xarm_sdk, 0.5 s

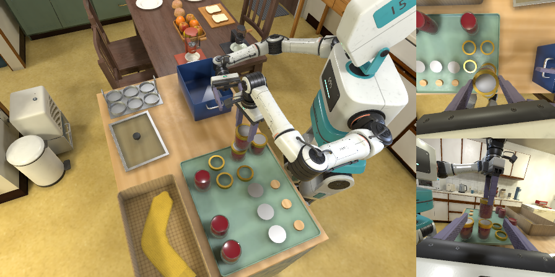R 504 -11 183, -30 95 -8, 95 31 0, 104. L 457 150 212, 0 1 -100, 56 -83 -1, 73. Base. Camera 553 795 1068, 4 -57 -82, -100 -8 0
right.set_servo_cartesian([503.8, -10.9, 183.4, -177.9, -85.3, 105.7])
right.set_gripper_position(693)
left.set_servo_cartesian([457.2, 149.8, 211.5, -179.5, -0.1, 33.9])
left.set_gripper_position(487)
base.move(0.0, 0.0, 0.0)

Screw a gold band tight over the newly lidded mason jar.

right.set_servo_cartesian([503.6, -11.1, 183.1, -177.9, -85.3, 105.6])
left.set_servo_cartesian([498.6, 7.8, 231.0, -180.1, 0.1, 87.0])
left.set_gripper_position(435)
